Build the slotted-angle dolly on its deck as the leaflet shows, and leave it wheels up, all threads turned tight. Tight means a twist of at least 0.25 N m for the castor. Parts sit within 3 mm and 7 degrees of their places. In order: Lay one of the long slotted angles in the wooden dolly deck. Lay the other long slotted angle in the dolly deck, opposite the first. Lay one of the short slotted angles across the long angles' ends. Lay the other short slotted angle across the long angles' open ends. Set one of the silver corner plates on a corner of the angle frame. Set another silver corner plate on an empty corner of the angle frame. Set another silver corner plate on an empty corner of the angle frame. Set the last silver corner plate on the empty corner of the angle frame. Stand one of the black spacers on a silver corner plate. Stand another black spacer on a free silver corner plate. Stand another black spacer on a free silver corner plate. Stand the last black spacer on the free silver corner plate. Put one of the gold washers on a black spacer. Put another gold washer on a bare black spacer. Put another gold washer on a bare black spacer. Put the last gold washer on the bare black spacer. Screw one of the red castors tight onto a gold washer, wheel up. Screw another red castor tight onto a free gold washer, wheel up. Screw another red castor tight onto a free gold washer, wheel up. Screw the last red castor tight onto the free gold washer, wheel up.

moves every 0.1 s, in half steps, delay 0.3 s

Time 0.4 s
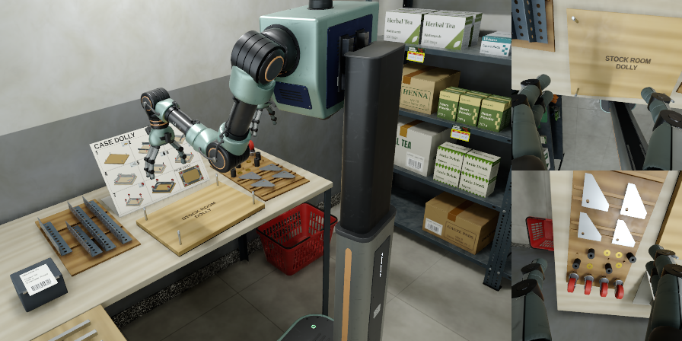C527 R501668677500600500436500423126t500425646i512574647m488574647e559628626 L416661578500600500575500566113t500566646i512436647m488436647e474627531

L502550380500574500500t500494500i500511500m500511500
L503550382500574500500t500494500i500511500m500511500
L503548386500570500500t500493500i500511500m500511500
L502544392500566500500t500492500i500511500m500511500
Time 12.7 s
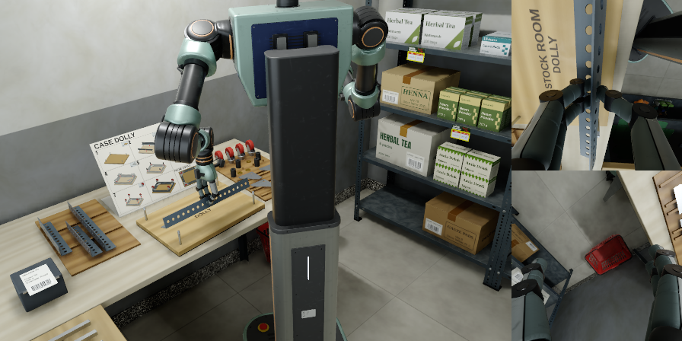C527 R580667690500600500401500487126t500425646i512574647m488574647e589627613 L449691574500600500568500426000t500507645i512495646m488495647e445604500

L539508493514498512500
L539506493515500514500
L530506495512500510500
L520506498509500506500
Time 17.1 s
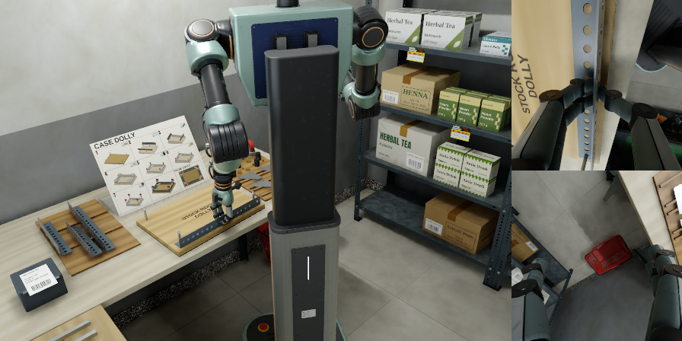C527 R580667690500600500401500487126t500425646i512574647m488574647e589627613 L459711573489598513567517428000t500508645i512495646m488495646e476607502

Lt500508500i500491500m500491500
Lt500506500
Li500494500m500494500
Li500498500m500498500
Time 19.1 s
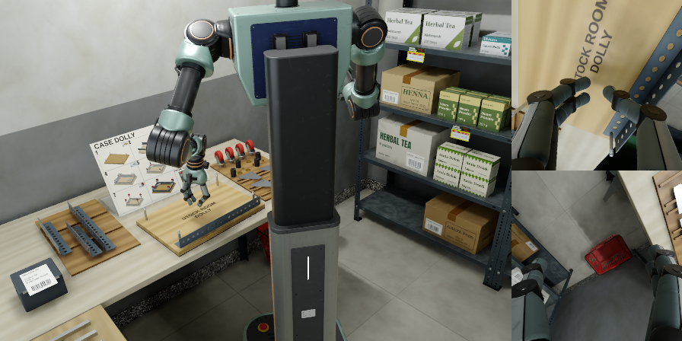C527 R580667690500600500401500487126t500425646i512574647m488574647e589628613 L435699585489599507587513452016t500517645i512484646m488484647e437610508

B499508511
B497520528
B495532546
B494539557
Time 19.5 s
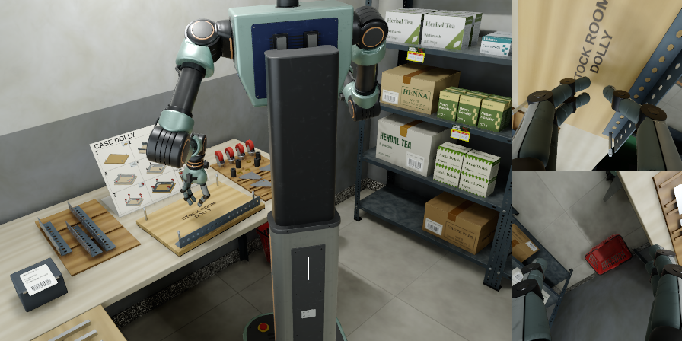C527 R580667690500600500401500487126t500425646i512574647m488574647e589627613 L435699586489599506587513453016t500517645i512484646m488484647e437610508

B494540558
B495534548
B497522531
hold
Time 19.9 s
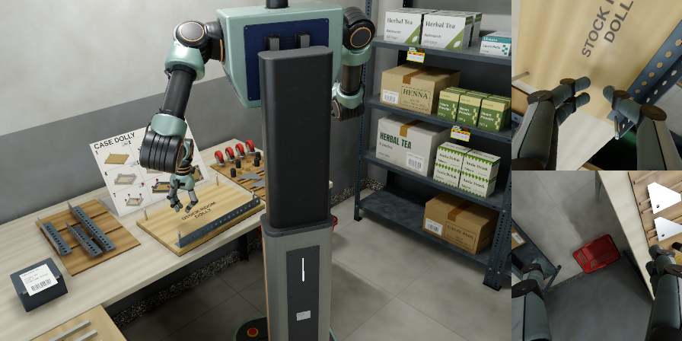C527 R554668693499600500403499475126t500425646i512574647m488574647e570628617 L422698572488599505592513463016t500517645i512484646m488484647e432610495

hold
L513494506
hold
hold
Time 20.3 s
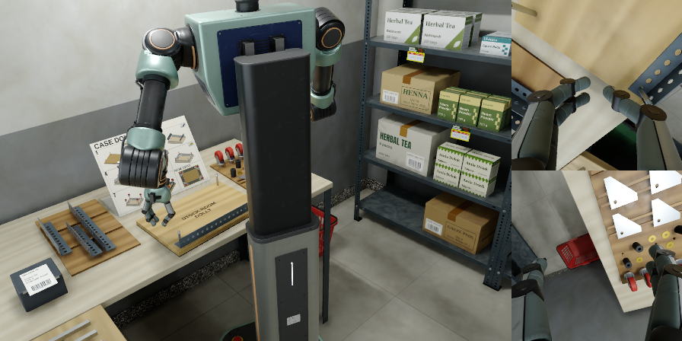C527 R527667691501600500406501466126t500425646i512574647m488574647e554627619 L408699558489599504595512472016t500517645i512484646m488484647e429610483

hold
hold
hold
hold
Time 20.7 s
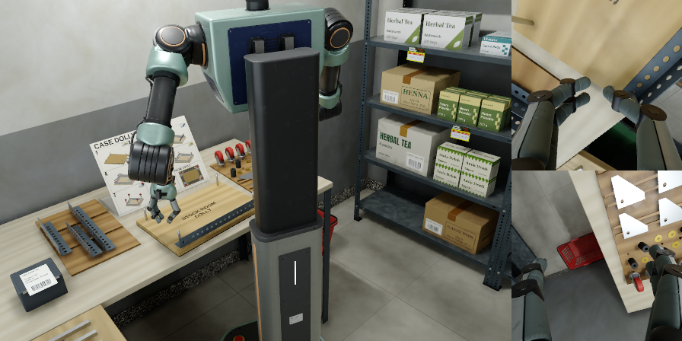C527 R531668692500600500406500466126t500425646i512574647m488574647e555627619 L411698560487599504595513472016t500517645i512484646m488484647e429610484

hold
L467498510502488498500
L426500520501474496500
L391500528503464493500
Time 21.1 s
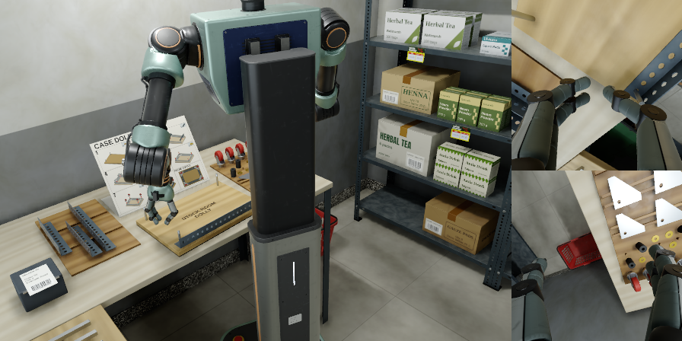C527 R529667692500600500406500466126t500425646i512574647m488574647e554628619 L410699559488599504595513472016t500517645i512484646m488484647e429610484

L378500533503458493500
L372498536503454493500
L377496537501454494500
L381496536501456494500
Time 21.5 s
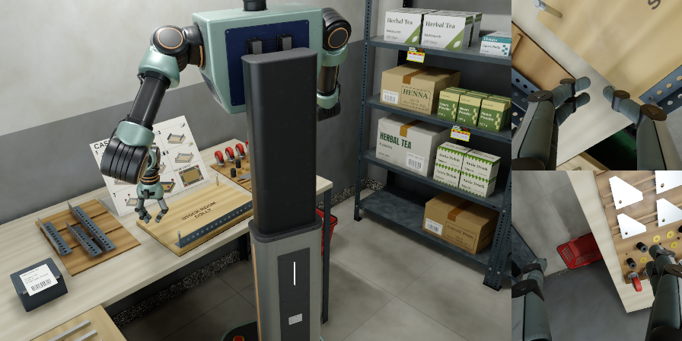C527 R530667692500600500406500466126t500425646i512574647m488574647e554627619 L398699563490599503599511487016t500517645i512484646m488484647e410608489

L376496535501454494500
L376496535501454496500
L376498535501454496500
L382498534499458496500
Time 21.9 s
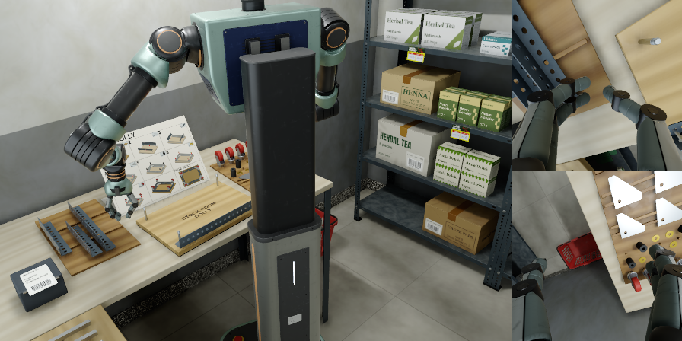C527 R529667692500600500406500466126t500425646i512574647m488574647e554628619 L370699571494600501598505521016t500517645i512484646m488484647e390603501

L398500529499464496500
L428508519500474498500
L463516509500486500500
L486512503498494502500
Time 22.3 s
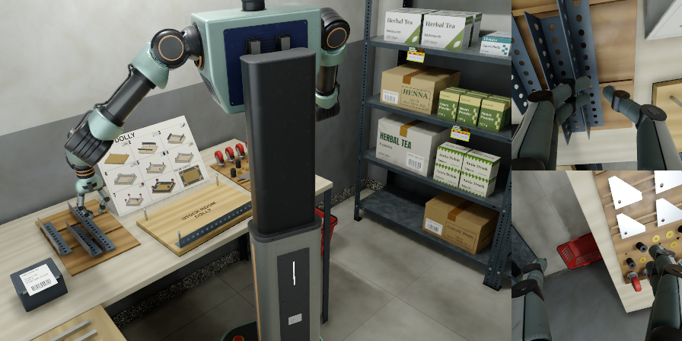C527 R529667692500600500406500466126t500425646i512574647m488574647e554628619 L344698578499600501586501552016t500517645i512484646m488484647e384608516

hold
hold
hold
hold
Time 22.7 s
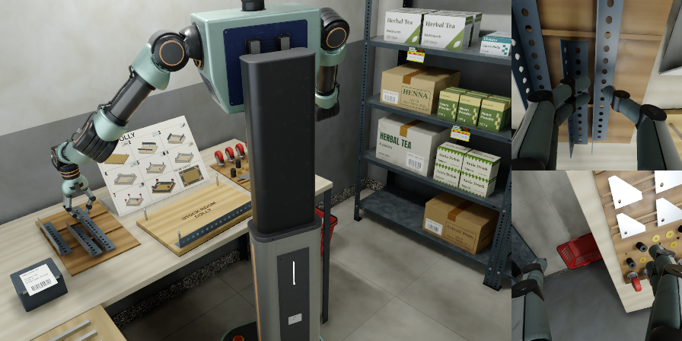C527 R529667692500600500406500466126t500425646i512574647m488574647e554628619 L333701582500600500578500563016t500517645i512484646m488484647e384612528

hold
hold
L504496497
hold
hold
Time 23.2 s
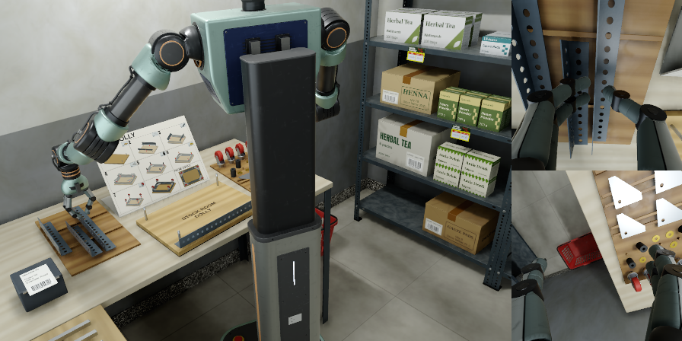C527 R529667692500600500406500466126t500425646i512574647m488574647e554628619 L333701582500600500578500563016t500517645i512484646m488484647e384612528

L502496500
hold
L502510498
L501536496
L501552496502498500500
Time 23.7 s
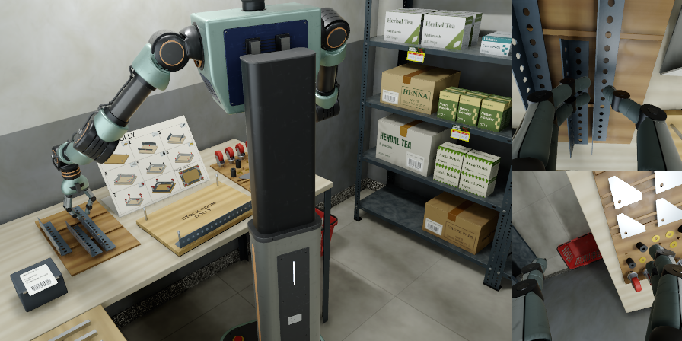C527 R529667692500600500406500466126t500425646i512574647m488574647e554628619 L333701581500600500578500563016t500517645i512484646m488484647e384612528

L504552497
L502536498500500500500
L502514498
hold
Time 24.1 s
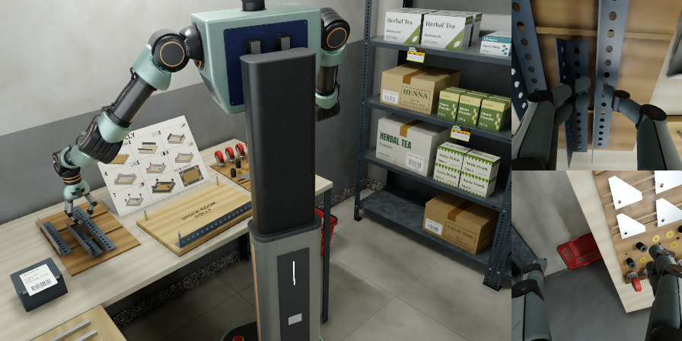C527 R529667692500600500406500466126t500425646i512574647m488574647e554628619 L333709581500600500577500563016t500517645i512484646m488484647e387615534

hold
hold
hold
Lt500496500i500504500m500504500
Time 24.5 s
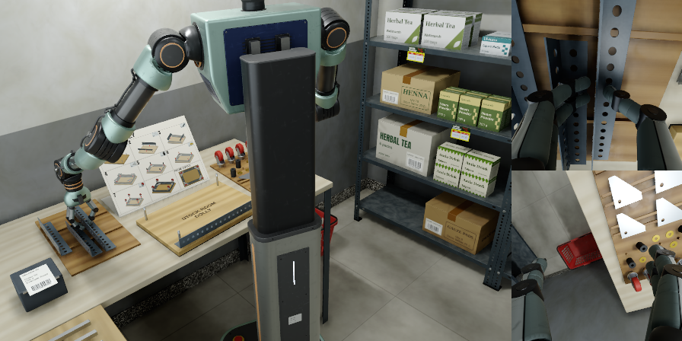C527 R529667692500600500406500466126t500425646i512574647m488574647e554628619 L333713581500600500578500563016t500517645i512484646m488484647e387616536

Lt500495500i500505500m500505500
Lm500505500
Lt500495500i500505500m500505500
Lt500495500i500505500m500505500
Lt500495500i500505500m500505500
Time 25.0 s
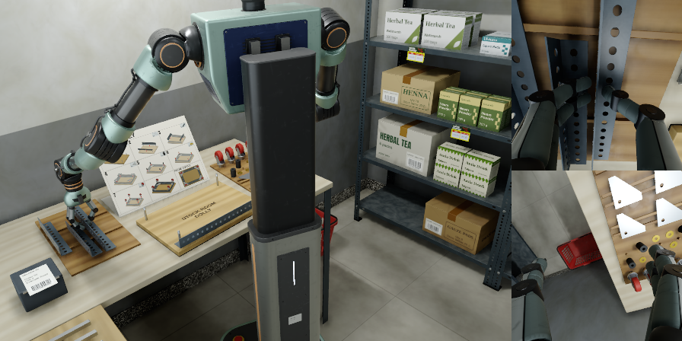C527 R529667692500600500406500466126t500425646i512574647m488574647e554628619 L333712581500600500578500563011t500514645i512486647m488486647e387616536

Lt500495500i500505500m500505500
Lt500497499i500503499m500503499
Lt500488494i500509496m500509496
Lt500480488i500515492m500515492
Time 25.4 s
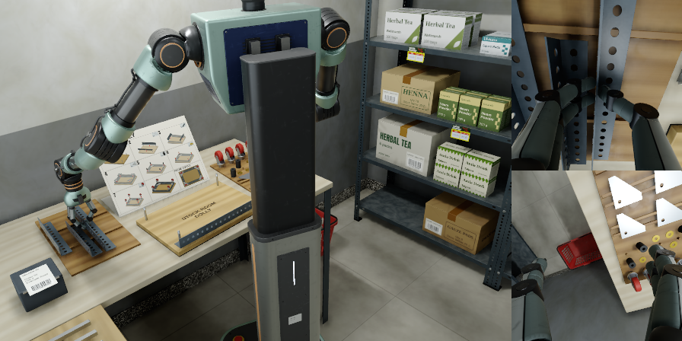C527 R529667692500600500406500466126t500425646i512574647m488574647e554628619 L333712581500600500578500563000t500509646i512492647m488492647e387616536

L504496497t500478486i500516491m500516491
L511476492t500478487i500517491m500517491
L523454483t500479488
L547446467
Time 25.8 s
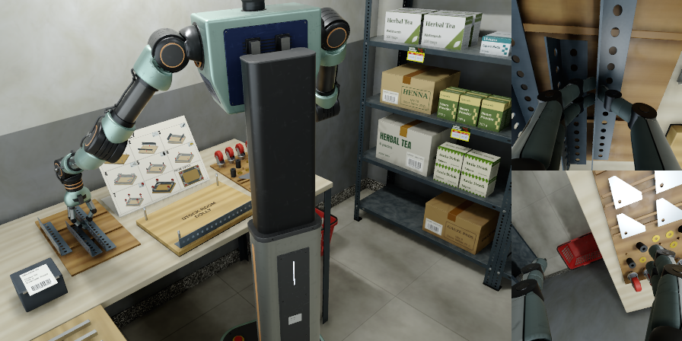C527 R529667692500600500406500466126t500425646i512574647m488574647e554628619 L333713581500600500578500563000t500506645i512494646m488494646e387616536

L572452450500502500500
L588454439500504500500
L594454436
L602454445502508498500
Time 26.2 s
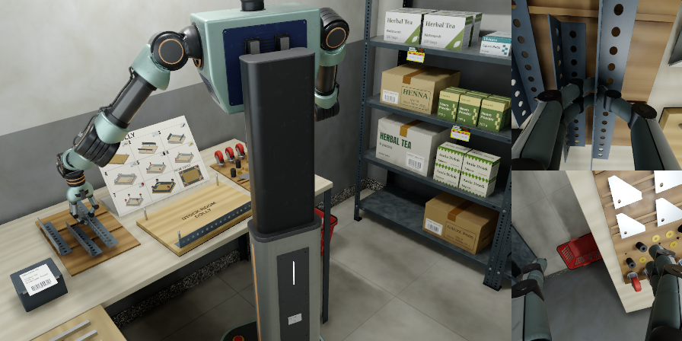C527 R529667692500600500406500466126t500425646i512574647m488574647e554628619 L340705576500600500578500563000t500506645i512494646m488494646e386613523

L608454460502514498500
L619458492500526498500
L614468536500540498500
L601476571500548498500
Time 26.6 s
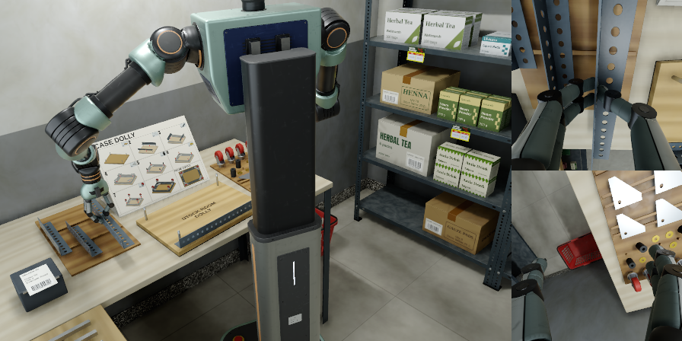C527 R529667692500600500406500466126t500425646i512574647m488574647e554628619 L360696564499600500581500559000t500506645i512494646m488494646e381594503

L591480587502552500500
L588482592502556500500
L584486590500560500500
L580490591500566500500
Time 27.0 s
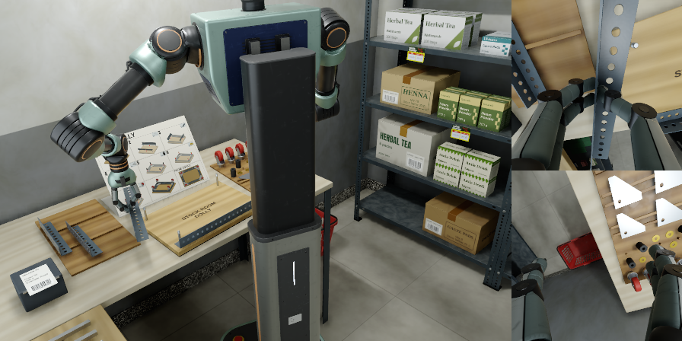C527 R529667692500600500406500466126t500425646i512574647m488574647e554628619 L382691573500600500594500533000t500506645i512494646m488494646e385596499

L577492589500578500500
L577496586500586500500
L574498580500586500500
L564500570500580500500
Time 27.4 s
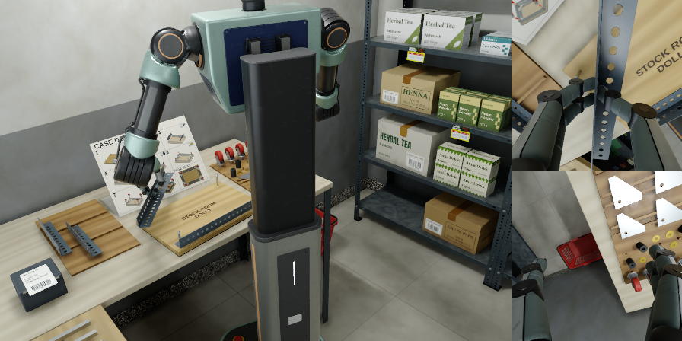C527 R529667692500600500406500466126t500425646i512574647m488574647e554628619 L399689592500600500599500488000t500506645i512494646m488494646e412625511

L543502547500556500500
L523506524500532500500
L508506509502514500500
L505504503502508500500
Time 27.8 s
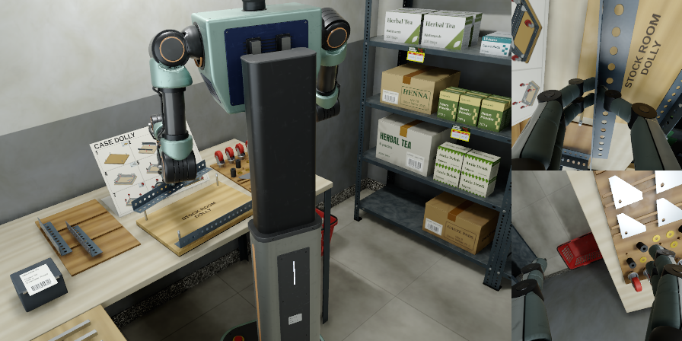C527 R530668692500600500406500466126t500425646i512574647m488574647e554628619 L413689608500600500576500435000t500506645i512494646m488494646e437636531

hold
hold
L502496500
hold
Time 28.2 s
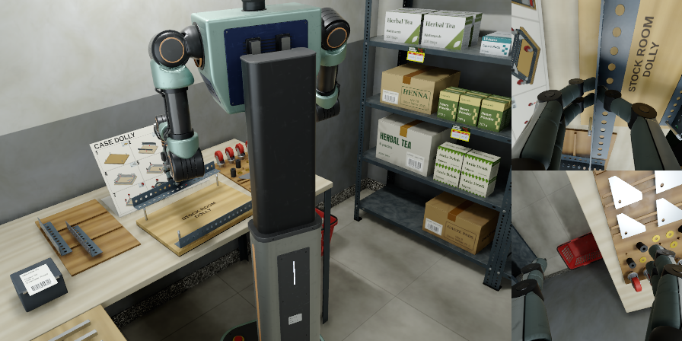C527 R529667692500600500406500466126t500425646i512574647m488574647e554628619 L415691611500600500568500427000t500506645i512494646m488494646e442636535

hold
hold
hold
hold
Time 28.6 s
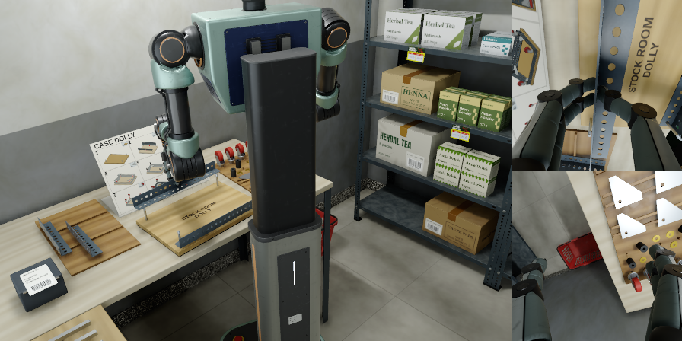C527 R530667692500600500406500466126t500425646i512574647m488574647e554628619 L415691611500600500568501427000t500506645i512494646m488494646e442636536

L499496496
hold
hold
L500498500
L500502512498500500500
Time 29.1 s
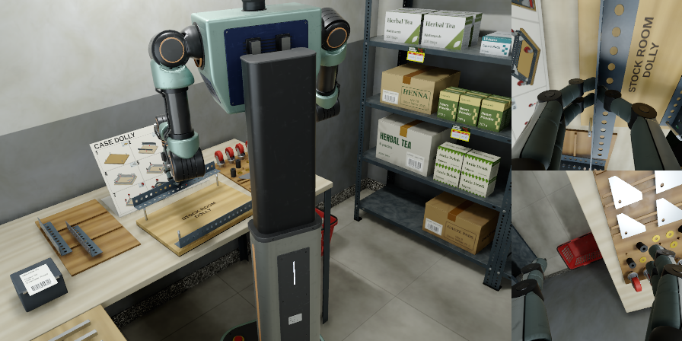C527 R530667692500600500406500466126t500425646i512574647m488574647e554628619 L415691611500600501568501427000t500506645i512494646m488494646e442636535

L503508526
L505510536498500500500
L502510534
L501508528
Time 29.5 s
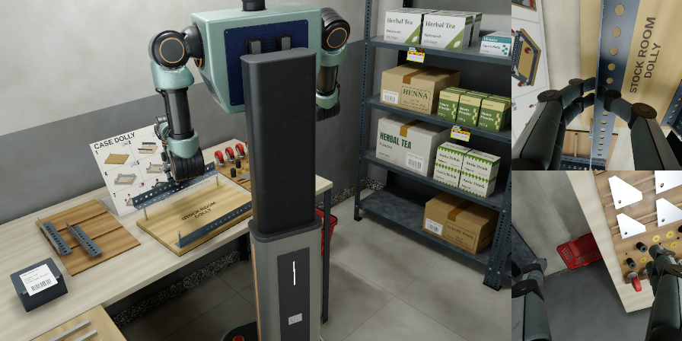C527 R530667692500600500406500466126t500425646i512574647m488574647e554628619 L415692613500600500568500427000t500506645i512494646m488494646e442636537

L501506518498498502500
L501508508
L502510502500500500500
hold
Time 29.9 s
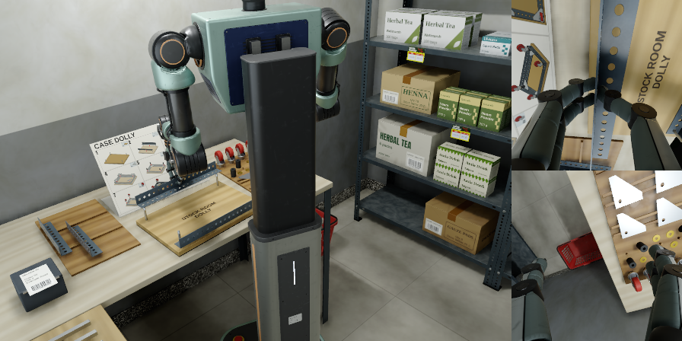C527 R530668692500600500406500466126t500425646i512574647m488574647e554628619 L415694620499600499569499427000t500506645i512494646m488494646e443636544

L500500498
hold
hold
hold
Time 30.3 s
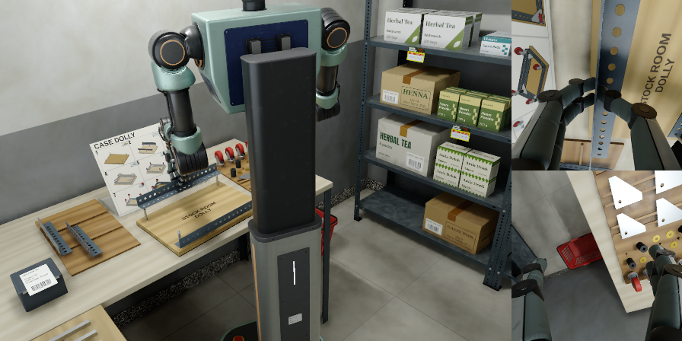C527 R530667692500600500406500466126t500425646i512574647m488574647e554628619 L416697620499600498569499427000t500506645i512494646m488494646e443636546

hold
L500496498
L500498498
L500500498
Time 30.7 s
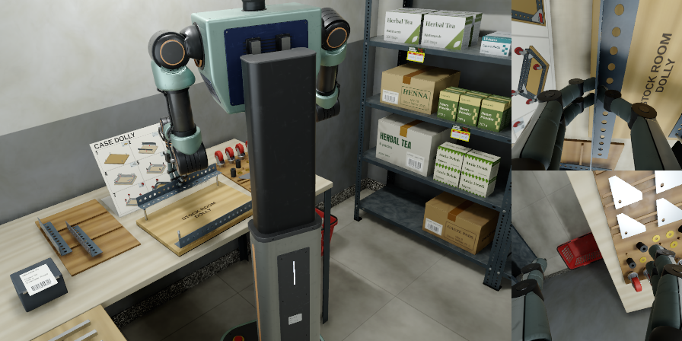C527 R530667692500600500406500466126t500425646i512574647m488574647e554628619 L415697620499600498569499427000t500506645i512494646m488494646e443636546

L500504498
L500506498
L502508498
L502508498
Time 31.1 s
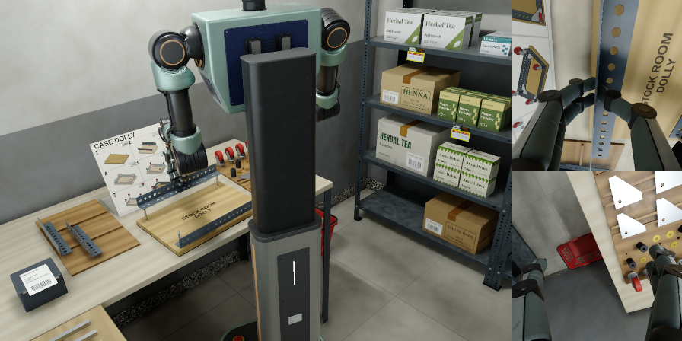C527 R530667692500600500406500466126t500425646i512574647m488574647e554628619 L415697620499600498569499427000t500506645i512494646m488494646e443636546

L502508498
L500508498
L500508498
L500508498
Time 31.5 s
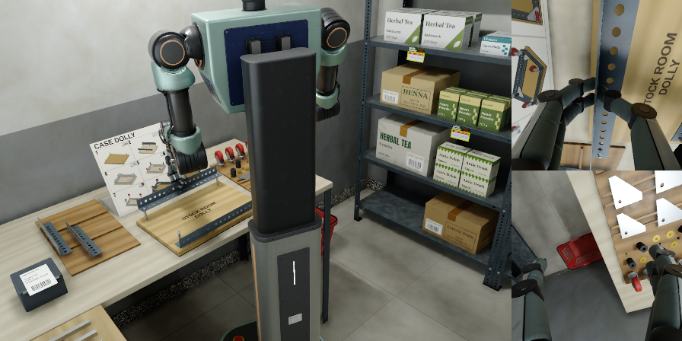C527 R530667692500600500406500466126t500425646i512574647m488574647e554628619 L415700620499600498569499427000t500506645i512494646m488494646e443636546

L500506498
L502504498
L502500498
hold
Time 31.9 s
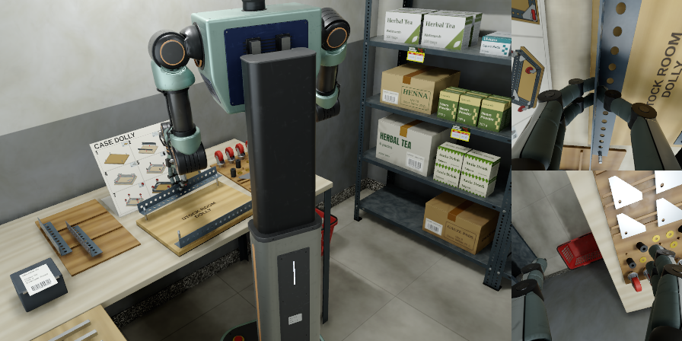C527 R530667692500600500406500466126t500425646i512574647m488574647e554628619 L415702620499600498569499427000t500506645i512494646m488494646e443636546

hold
L502486498
L502476498
L500480500
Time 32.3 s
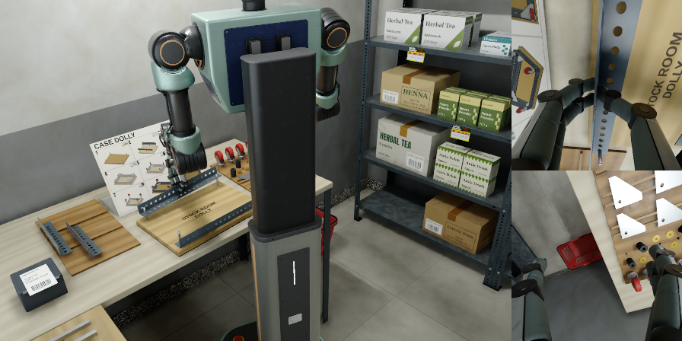C527 R530667692500600500406500466126t500425646i512574647m488574647e554628619 L415703620499600498569499428000t500506645i512494646m488494646e442636546

L498492500
L500498498
L501498496
L502498498
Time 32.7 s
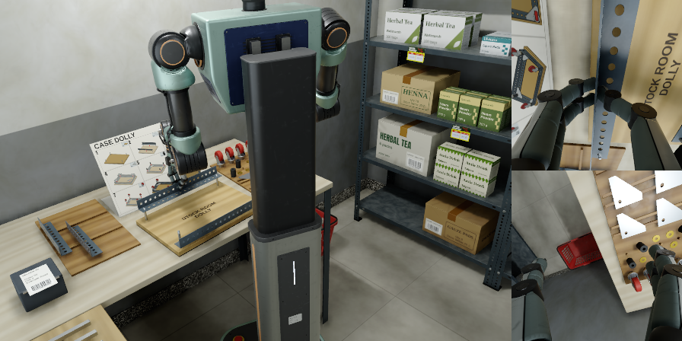C527 R530667692500600500406500466126t500425646i512574647m488574647e554628619 L415700620499600498569499427000t500506645i512494646m488494646e443636546

L502498500
L500500500
L497500496
L499498496
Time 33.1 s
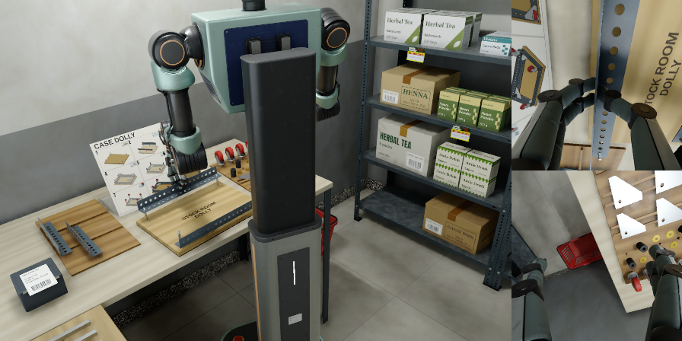C527 R530667692500600500406500466126t500425646i512574647m488574647e554628619 L415701620499600498569499427000t500506645i512494646m488494646e443636546

L504498497
L504498499
L500500498
L500502498
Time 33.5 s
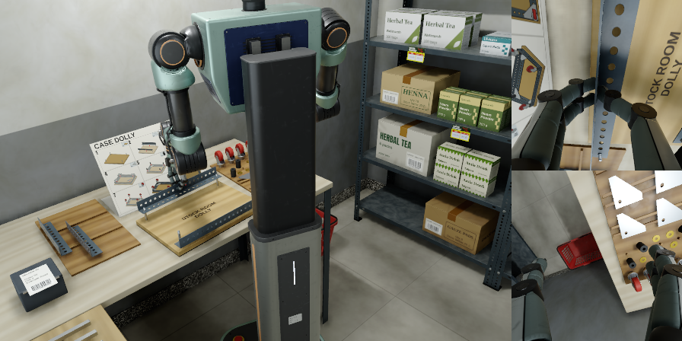C527 R530667692500600500406500466126t500425646i512574647m488574647e554628619 L415701620499600498569499427000t500506645i512494646m488494646e442636546

L500506498
hold
hold
hold
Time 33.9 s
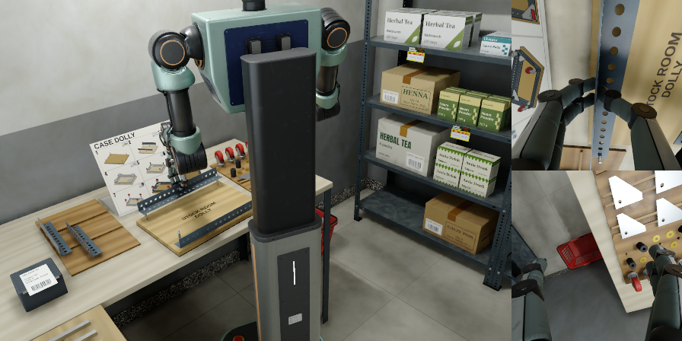C527 R530667692500600500406500466126t500425646i512574647m488574647e554628619 L415702620499600498569499427000t500506645i512494646m488494646e443636546

L500508498
L502522498
L502526498
L502524498
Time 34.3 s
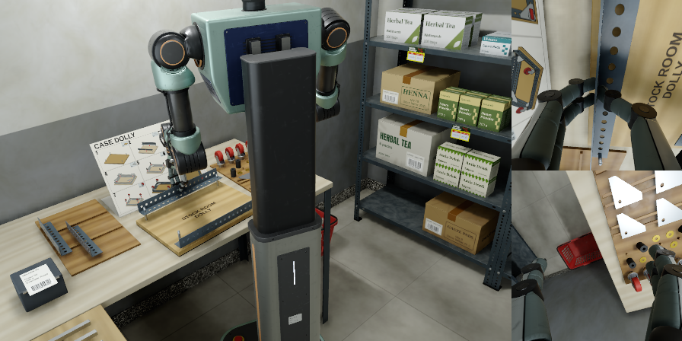C527 R530667692500600500406500466126t500425646i512574647m488574647e554628619 L415703620499600498569499427000t500506645i512494646m488494646e443636546

L500522498
L500518498
hold
hold
